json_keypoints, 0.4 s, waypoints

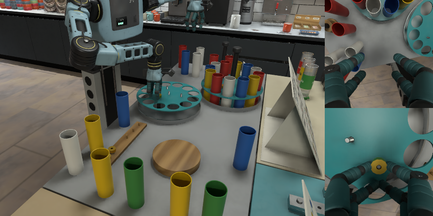R 359 -98 86, 0 0 -100, 44 -90 0, 19, tips 19 -18 130, 19 18 130, -19 5 126, -19 -5 126. L 348 272 331, 0 0 -100, -5 -100 0, 50, tips 19 33 131, 19 -33 131, -19 -33 131, -19 33 131. Base. Camera 969 -907 593, -50 71 -50, 82 58 0
{"right": {"points": [359.6, -98.5, 206.0, 350.9, -80.5, 86.1, 368.0, -116.0, 86.0], "thumb": [18.6, -17.6, 129.8], "index": [18.6, 18.0, 130.3], "middle": [-18.6, 5.4, 126.4], "ring": [-18.6, -5.0, 126.1]}, "left": {"points": [348.1, 271.3, 450.6, 346.2, 236.6, 330.6, 349.5, 306.5, 330.7], "thumb": [18.6, 33.0, 131.1], "index": [18.6, -33.2, 130.8], "middle": [-18.6, -33.0, 131.2], "ring": [-18.6, 32.9, 131.0]}, "base": [0.0, 0.0, 0.000]}

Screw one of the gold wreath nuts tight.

{"right": {"points": [360.9, -80.9, 205.8, 366.8, -70.1, 85.8, 354.2, -91.2, 85.8], "thumb": [18.6, 2.4, 121.8], "index": [18.6, -13.0, 114.3], "middle": [-18.6, -11.6, 116.4], "ring": [-18.6, 12.1, 116.1]}, "left": {"points": [347.9, 271.4, 450.6, 346.1, 236.7, 330.5, 349.4, 306.8, 330.7], "thumb": [18.6, 32.6, 131.3], "index": [18.6, -33.2, 130.7], "middle": [-18.6, -33.0, 130.6], "ring": [-18.6, 33.2, 131.0]}, "base": [-0.1, 0.1, 0.000]}
